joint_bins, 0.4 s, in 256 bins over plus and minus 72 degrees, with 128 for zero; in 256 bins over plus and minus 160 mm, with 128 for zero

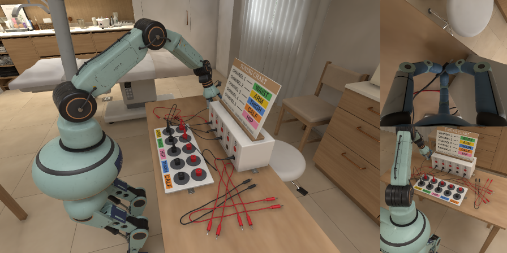R joints -26 48 76 -32 40 135, 608 222 45, 32 -17 -93, 2 -98 18, 10, tips 0 -12 132, 12 7 130, -10 8 132. Torso joints 272. Base. Camera 232 -704 612, 18 80 -57, 97 -24 -2

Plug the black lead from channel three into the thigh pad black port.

128 126 129 128 128 128 0 128 128 128 128 128 128 127 127 128 128 128 128 128
